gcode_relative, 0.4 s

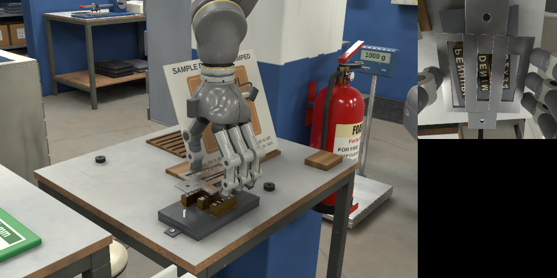R 495 -18 84, -2 2 -100, -74 67 2, 95, tips 0 -64 176, 30 54 178, 0 54 178, -30 54 178. Base. Camera 418 760 446, 11 -93 -35, -99 -12 1

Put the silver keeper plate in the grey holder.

G91 G1 X7.1 Y7.7 Z-22.7 A0.0 B0.2 C5.7 S79.8
